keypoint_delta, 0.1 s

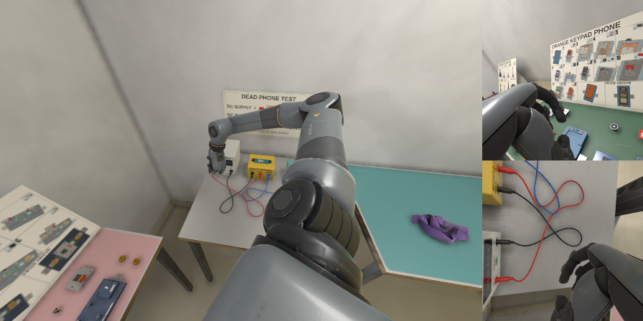R -139 513 564, -59 69 42, 40 70 -59, 8, tips 18 29 107, 25 63 109, 6 44 75, -13 40 66. L -493 534 -263, -38 92 7, 73 25 64, 8, tips 18 -29 108, 25 -64 109, 6 -43 75, -13 -40 66. Base. Head -56 41. Camera 699, 0 65 76, 100 0 0

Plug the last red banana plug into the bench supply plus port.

R497464494498497501502503495t500499500i501501500m500500499r500500500 L500500500t500500500i500500500m500500500r500500500 B500500500 E500500
